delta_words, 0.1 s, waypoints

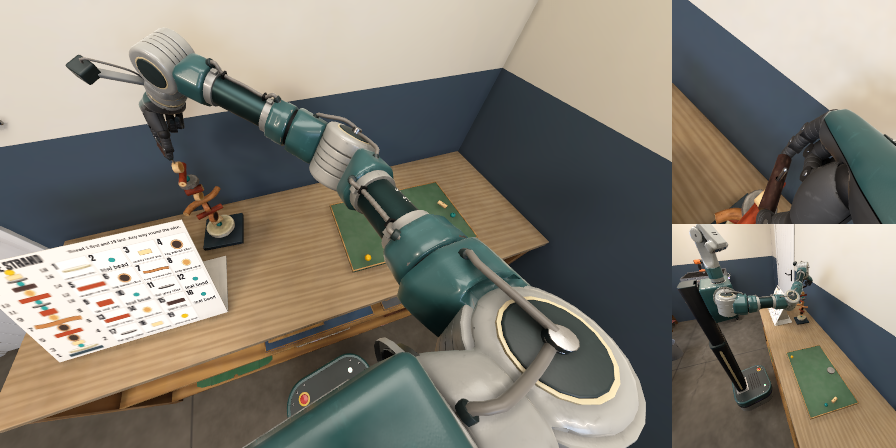R -401 324 448, -26 94 -22, -66 0 76, 36, tips 15 12 124, 15 81 126, 7 44 67, -10 41 60, -21 40 54. Base. Head -28 55. Camera 688, 0 82 57, 100 0 0

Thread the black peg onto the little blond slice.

R down 24 tipaway 0 close 15t500504500i500496500m500500500r500500500l500500500 B500501500 E500500
